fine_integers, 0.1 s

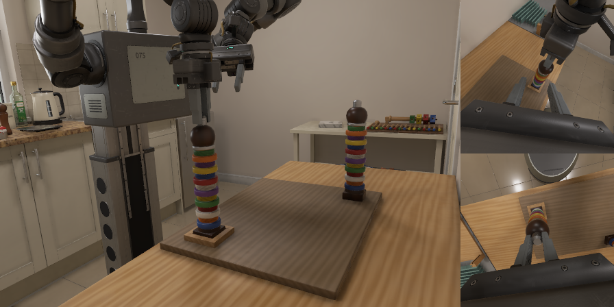R 487 -190 297, 0 0 -100, -13 99 0, 20. L 469 -77 358, 31 -65 -70, -91 -42 0, 44. Camera 989 -715 379, -61 76 -22, 78 62 -5
48682,-18953,29685,2103,-31312,20,2049,46918,-7728,35787,21619,-13766,9183,4390

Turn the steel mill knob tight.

48706,-18962,29658,1998,-31317,15,3050,46917,-7745,35794,21626,-13774,9168,4390
